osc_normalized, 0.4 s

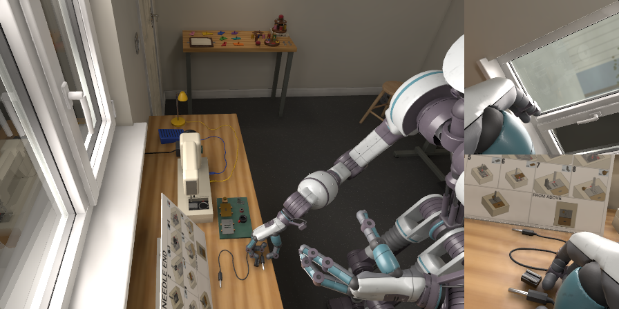R 596 -13 2, 9 43 -90, 99 -12 5, 14, tips 24 34 133, 26 82 135, 9 55 92. L 574 308 592, 37 -93 6, -90 -33 28, 119, tips 21 14 152, 30 -130 154, 6 -130 154. Base. Camera 858 675 1136, -13 -75 -65, -99 12 5

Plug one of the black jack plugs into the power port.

[-0.001, -0.001, -0.032, 0.000, 0.000, 0.000, 0.77, 0.000, 0.000, 0.000, 0.000, 0.000, 0.000, 0.000, 0.000, 0.000, 0.000, 0.000, 0.000, 0.000, 0.000, 0.000, -1.00, 0.000, 0.000, 0.000, 0.000, 0.000, 0.000, 0.000, 0.000, 0.000, 0.000, 0.000, 0.000]
